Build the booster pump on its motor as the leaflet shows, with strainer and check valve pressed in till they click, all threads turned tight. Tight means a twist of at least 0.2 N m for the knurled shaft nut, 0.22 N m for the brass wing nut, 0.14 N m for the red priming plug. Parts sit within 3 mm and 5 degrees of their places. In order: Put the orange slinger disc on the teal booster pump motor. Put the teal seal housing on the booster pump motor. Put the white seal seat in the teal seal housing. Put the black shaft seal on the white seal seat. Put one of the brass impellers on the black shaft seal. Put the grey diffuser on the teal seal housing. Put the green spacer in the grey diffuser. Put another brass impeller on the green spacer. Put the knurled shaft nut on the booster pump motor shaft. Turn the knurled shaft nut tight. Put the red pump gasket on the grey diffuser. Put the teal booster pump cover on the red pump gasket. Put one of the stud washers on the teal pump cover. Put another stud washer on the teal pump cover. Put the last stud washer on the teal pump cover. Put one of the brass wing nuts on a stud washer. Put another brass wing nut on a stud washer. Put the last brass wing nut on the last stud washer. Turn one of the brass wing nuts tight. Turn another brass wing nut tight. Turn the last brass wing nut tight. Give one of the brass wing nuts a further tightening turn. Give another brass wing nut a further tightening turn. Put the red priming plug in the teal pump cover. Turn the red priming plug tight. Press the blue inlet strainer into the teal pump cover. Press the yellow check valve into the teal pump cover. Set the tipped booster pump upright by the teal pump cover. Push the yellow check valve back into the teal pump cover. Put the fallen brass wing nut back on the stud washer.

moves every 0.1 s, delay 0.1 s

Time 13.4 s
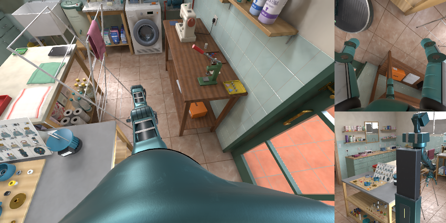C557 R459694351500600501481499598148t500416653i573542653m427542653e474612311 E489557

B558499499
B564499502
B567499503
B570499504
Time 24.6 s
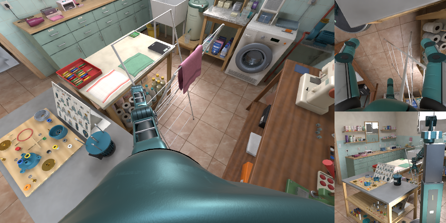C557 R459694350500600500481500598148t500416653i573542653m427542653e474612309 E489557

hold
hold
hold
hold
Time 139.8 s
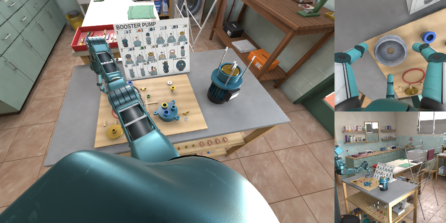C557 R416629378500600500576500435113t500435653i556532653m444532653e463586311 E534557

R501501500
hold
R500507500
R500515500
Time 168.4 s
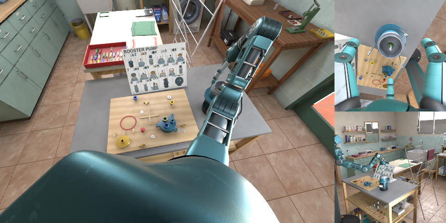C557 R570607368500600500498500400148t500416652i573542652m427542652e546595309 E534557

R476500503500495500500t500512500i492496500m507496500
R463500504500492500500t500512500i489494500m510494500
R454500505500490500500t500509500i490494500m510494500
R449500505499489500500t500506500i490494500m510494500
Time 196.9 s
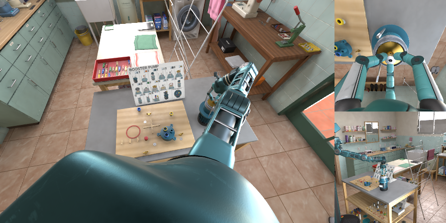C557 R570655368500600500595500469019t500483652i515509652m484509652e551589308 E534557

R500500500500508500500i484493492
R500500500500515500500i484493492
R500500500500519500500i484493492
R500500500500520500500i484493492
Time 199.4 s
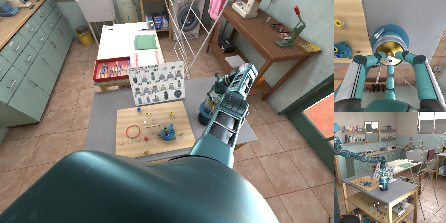C557 R570656368500600500594500467028t500479653i519511652m480512652e550591307 E534557

R500499500500500500500
hold
hold
Rt500505500i496498500m504498500
R500500500500501500500
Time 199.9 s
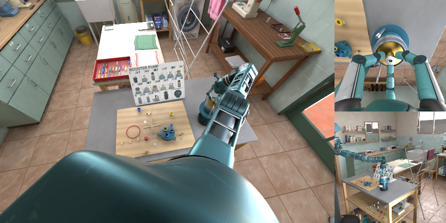C557 R570655368500600500594500467029t500477653i520511652m480511652e550590308 E534557

R500500500500502500500t500505500i496498500
R500500500500504500500t500505500i499500500m499500500
R500501500500514500500t500503498i496498498m504498498
R500501500500524500500t500508496i489494495m511494495
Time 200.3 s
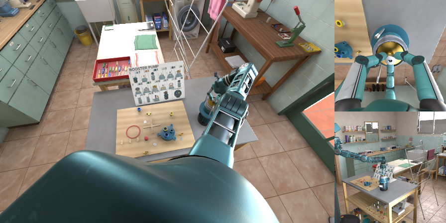C557 R570655368500600500593500464023t500482653i517510653m482510653e550592307 E534557

R500500499500529500500t500512493i484491491m517490491
R500500500500536500500i483491491m517490491
R500500500500545500500t500512494
R500500500500550500500
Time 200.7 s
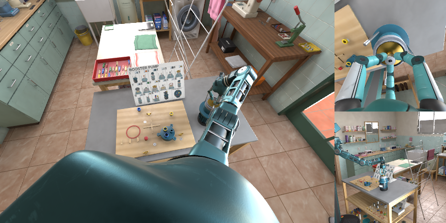C557 R570655368500600500576500435020t500483652i516509652m484509652e546606301 E534557

R499500500500552500500
R499500500500552500500
R499500500500552499500
R499499500500539499500
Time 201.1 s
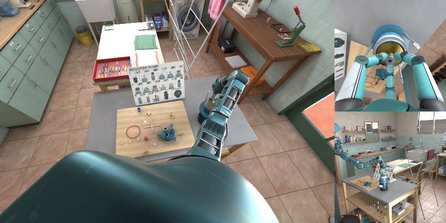C557 R571656368499600500504500400019t500483652i516509652m484509652e539618297 E534557

R499499500501518499500
R499500501500504500500
hold
hold
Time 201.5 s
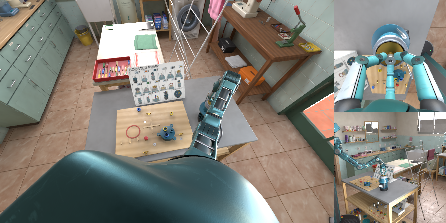C557 R571656368500600500469500405019t500483652i516509652m484509652e536620296 E534557

Rt500511495i485492492m515492492
Rt500505498i493496497m507496497
R499500500500496500500t500499500i499500500m500500501
R499500500500478500500i501500500m499500500
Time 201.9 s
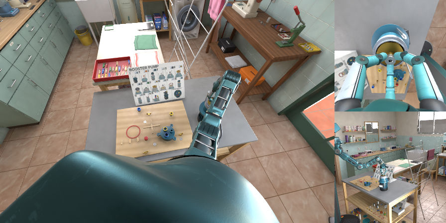C557 R571655368500600500470500405020t500483652i516509652m483510652e536620297 E534557

R499500500500458500500t500498500i501501500m499501500
R500500500500449500500i501501499m498501499
R501500500500448500500t500498499i501501499
R501500500500448500500
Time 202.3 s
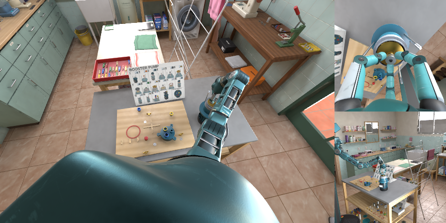C557 R570656368500600500528500404025t500480652i518511652m482510652e540617297 E534557

R500500500500449501500t500499500
R500500500500458501500t500499500
R501499500500468501500t500499501m499500501
R501499500500473500500t500498501
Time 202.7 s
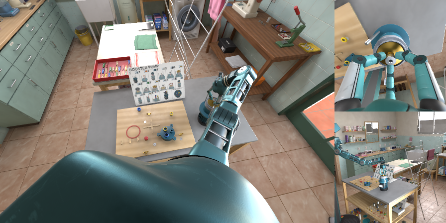C557 R570656368500600500582500443027t500479652i519511652m481511652e547604303 E534557

R501499500500476500500i501500501
R499500500500485500500t500499500
hold
hold
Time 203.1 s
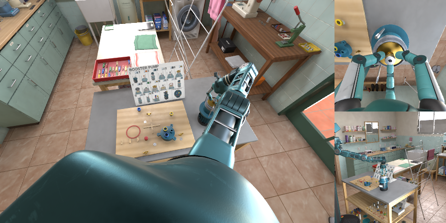C557 R570655368500600500595500468029t500477653i520512653m480511653e551589308 E534557

hold
R500500500500501500500t500505500i495497500m505497500
hold
R500500500500502500500t500505500i495497500
R500500500500504500500t500505500i499499499m500500499
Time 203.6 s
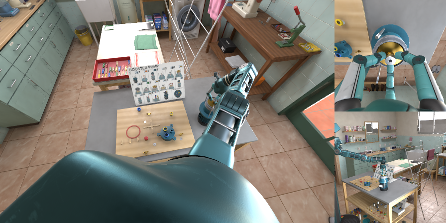C557 R570655368500600500594500467024t500480652i517510653m482510653e550590308 E534557

R500501500500513500500t500502499i496498498m505497498
R500501500500524500500t500507497i489494495m511493495
R500500500500530500500t500511494i484491491m518490491
R500500500500536500500t500513494i482490490m519489490
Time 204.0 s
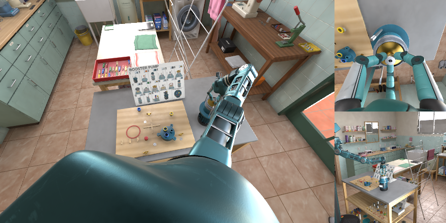C557 R570655368500600500586500449021t500482653i516509653m483510653e549599305 E534557

R500500500500545500500t500511495i485492492m516491492
R500500500500550500500t500509496i487493494m514492493
R500500500500552499500t500510495i486492493m515491492
R499500500500552499500t500512494i484491491m517490491
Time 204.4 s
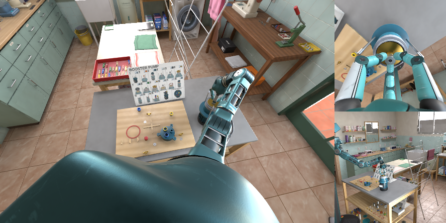C557 R571656368499600499541500409020t500482652i515509652m484509653e543613298 E534557

R499500500501552500500i483491491m518490490
R499500501501538500500
R499500501500518500500
hold
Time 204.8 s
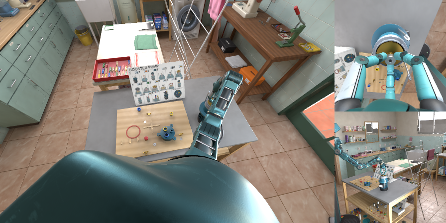C557 R571656368499600500473500404019t500483652i515509652m484509653e536620296 E534557

hold
Rt500507497i490494495m511494495
R499500500500495500500t500502499i497498499m503498499
R499500500500477500500t500499500i501500500m499500500
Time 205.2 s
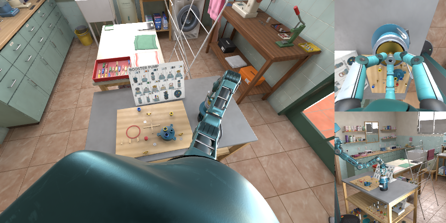C557 R570656368500600500469500405020t500483652i516509653m484509653e535620297 E534557

R500500500500459500500t500499500m499501500
R500501500500450500500t500498500i501501500m498501500
R500501500500448500500t500498500i501501500m498501500
R501500500500447500500t500497499i502501499m497502499
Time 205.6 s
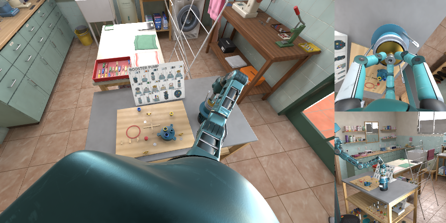C557 R570656368500600500519500402024t500480652i518510653m482510653e540617297 E534557

R501499501500449501500
R500499501500458501500t500499500
R500499500501468501500
R501500500500473500500t500499500
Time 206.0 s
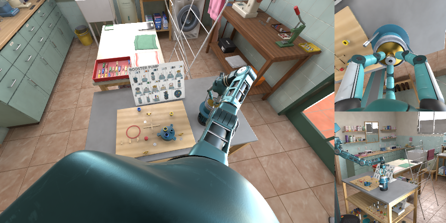C557 R570656368500600499578500438029t500478652i519511652m480512652e547603303 E534557

R501500500500476500500t500499500
R499499500500485500500
Rm501500500
R500501499500499500500
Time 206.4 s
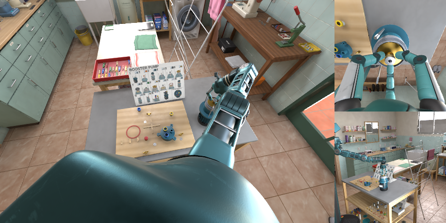C557 R570655368500600500594500467030t500477652i520511652m479512652e551589308 E534557

hold
hold
R500500500
hold
Rt500504500i496498500m503498500
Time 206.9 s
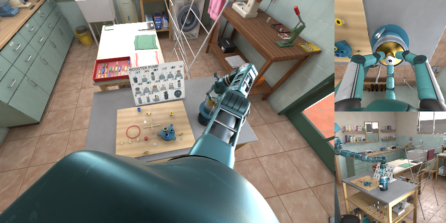C557 R570656368500600500595500468030t500477652i520511652m480512652e551589308 E534557

R500500500500501500500
R500500500500502500500i496498500m503498500
R500500500500502500500t500504500i496498500m504498500
R500500500500508500500t500499500i496498500m499500500
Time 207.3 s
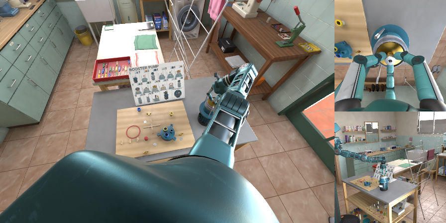C557 R570656368500600500594500466023t500480652i517510652m482510652e551590308 E534557

R500500500500519500500t500502499i496498498m504498498
R500500500500527500500t500507496i490494494m510494494
R500500499500532500500t500512494i485491490m516491491
R499500499500540500500i485491491m516491492
